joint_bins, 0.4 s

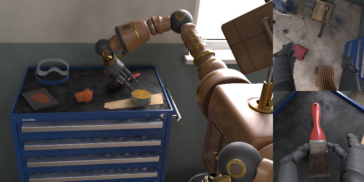R joints -22 127 93 -74 90 52, 419 -619 36, -36 -36 -86, -71 71 0, 45, tips 0 -34 145, 23 83 143, 0 29 146, -23 86 141. L joints 29 116 135 106 -72 145, 415 368 167, 51 4 -86, 19 -98 7, 126, tips 0 76 145, 23 -74 147, 0 -74 147, -23 -74 147. Torso joints 617. Camera 550 768 744, -13 -87 -48, -99 12 5

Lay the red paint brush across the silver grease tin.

137 142 115 157 152 146 61 128 128 128 128 126 129 128 128 128 128 124 130 126 133 128 130 133 127 255 128 128 128 128 128 128 128 128 128 128 128 128 128
